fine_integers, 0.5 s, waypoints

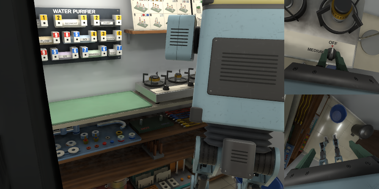R 310 -97 1053, 0 0 -100, 0 -100 0, 110. L 623 94 878, 30 29 -91, 69 -72 0, 25. Base. Camera -974 118 1287, 91 27 -33, 28 -96 1
30982,-9722,105337,31406,-10,78,11000,62338,9440,87847,-27140,-10844,-5970,2547,0,0,0

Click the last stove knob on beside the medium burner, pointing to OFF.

30971,-9752,105312,31406,-14,72,11000,62310,9443,91073,-27156,-10833,-5966,2547,0,2,1
